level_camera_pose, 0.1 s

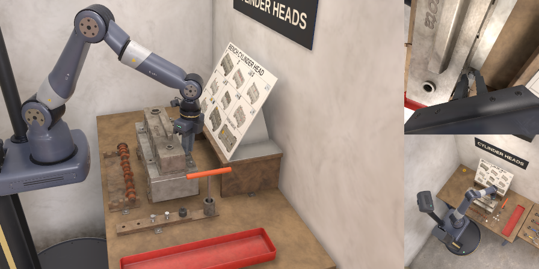R -58 662 1072, -9 100 -3, 55 7 83, 18. Base. Camera 793, -1 49 87, 100 1 0
R485665518491600497555507583018 B500500500

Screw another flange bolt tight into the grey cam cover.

R485666518491600498529505596018
